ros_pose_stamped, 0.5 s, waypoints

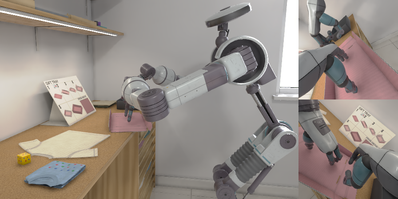R 709 -202 91, 1 1 -100, 95 33 1, 13, tips 24 34 133, 26 82 135, 9 54 93. L 694 -69 33, 16 4 -99, -27 96 0, 110, tips 22 7 153, 30 -123 155, 5 -123 154. Base. Camera 309 1510 428, 16 -97 -17, -99 -16 0
right_pose: {position: {x: 0.7094, y: -0.2019, z: 0.0910}, orientation: {x: 0.580, y: 0.814, z: 0.007, w: 0.001}}
right_gripper: {position: 0.0129}
right_thumb: {thumb_x: 0.0241, thumb_y: 0.0345, thumb_z: 0.1330}
right_index: {index_x: 0.0259, index_y: 0.0817, index_z: 0.1352}
right_middle: {middle_x: 0.0085, middle_y: 0.0539, middle_z: 0.0933}
left_pose: {position: {x: 0.6944, y: -0.0689, z: 0.0331}, orientation: {x: -0.134, y: 0.988, z: 0.009, w: 0.080}}
left_gripper: {position: 0.1098}
left_thumb: {thumb_x: 0.0216, thumb_y: 0.0072, thumb_z: 0.1529}
left_index: {index_x: 0.0301, index_y: -0.1231, index_z: 0.1547}
left_middle: {middle_x: 0.0053, middle_y: -0.1231, middle_z: 0.1544}
base: {forward: 0.0000, left: 0.0000, turn_left: 0.000}

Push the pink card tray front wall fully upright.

right_pose: {position: {x: 0.6233, y: -0.1781, z: 0.0740}, orientation: {x: 0.582, y: 0.805, z: 0.095, w: 0.062}}
right_gripper: {position: 0.0127}
right_thumb: {thumb_x: 0.0240, thumb_y: 0.0346, thumb_z: 0.1329}
right_index: {index_x: 0.0259, index_y: 0.0817, index_z: 0.1355}
right_middle: {middle_x: 0.0085, middle_y: 0.0539, middle_z: 0.0934}
left_pose: {position: {x: 0.7246, y: -0.0373, z: 0.0376}, orientation: {x: -0.138, y: 0.990, z: -0.006, w: -0.032}}
left_gripper: {position: 0.0746}
left_thumb: {thumb_x: 0.0218, thumb_y: -0.0100, thumb_z: 0.1530}
left_index: {index_x: 0.0300, index_y: -0.1044, index_z: 0.1548}
left_middle: {middle_x: 0.0060, middle_y: -0.1072, middle_z: 0.1544}
base: {forward: -0.0001, left: 0.0000, turn_left: 0.000}
